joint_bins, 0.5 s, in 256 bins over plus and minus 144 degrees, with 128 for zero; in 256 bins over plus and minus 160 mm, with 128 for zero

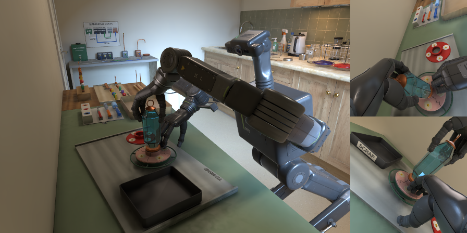R joints 121 38 -91 136 -131 74 -97, 465 -22 893, 30 14 -94, 86 40 33, 67, tips 15 6 124, 21 88 125, 4 88 125, -12 89 122, -28 91 109. L joints 135 27 -88 89 105 -71 19, 542 12 1024, 0 1 -100, -67 74 1, 53, tips 15 -14 124, 22 -82 125, 4 -82 125, -13 -76 122, -27 -77 110. Torso joints 121. Base. Camera 713 766 1332, -29 -88 -37, -95 32 -2

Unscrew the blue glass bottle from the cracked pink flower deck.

128 128 128 128 128 128 128 139 128 128 128 128 128 128 128 128 128 128 128 128 128 128 128 138 117 118 127 120 113 179 100 127 131 129 128 126 128 128 127 128 128 128 128 128 128 128 129 128 128 128
